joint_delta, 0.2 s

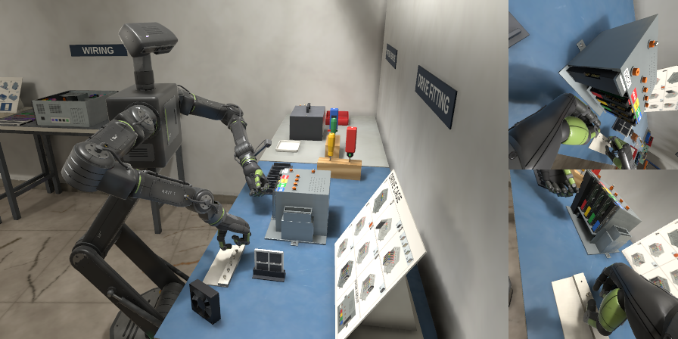R joints 39 92 -74 125 58 -24 17, 341 -331 32, 0 1 -100, 86 50 1, 8, tips 17 31 106, 18 63 108, 6 43 74, -10 41 66, -22 39 59. L joints 63 40 -98 113 -147 17 -6, 408 -63 111, -1 -100 4, -53 4 85, 0, tips 15 -44 124, 21 -54 126, 4 -51 125, -13 -51 121, -28 -53 109. Torso joints 422. Base. Camera 457 -1319 676, -5 93 -37, 100 4 -3

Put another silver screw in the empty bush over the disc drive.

R498484497494476497519499t500500500i500500500m500500500l500500500 Lt500496499i499503499m500501500r500500500l500500500 B500500500
